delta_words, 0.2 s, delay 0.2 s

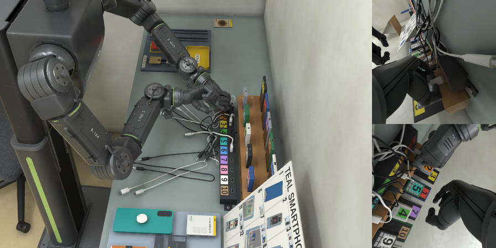R 103 970 1041, 79 14 -60, 61 -17 77, 5, tips 15 27 91, 15 52 92, 5 36 62, -9 34 55, -18 33 50. L 167 1056 1152, 92 39 -3, 1 4 100, 4, tips 14 -27 90, 16 -49 92, 6 -37 53, -9 -36 48, -18 -35 43. Base. Camera 1109, 0 71 71, 100 0 0

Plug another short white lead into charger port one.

R right 0 close 1t500500500i500499500m499500500r500500500l500500500 L down 2 ccw 2 close 4t502492496i501508496m500500500r501500501l500500500 B500500500
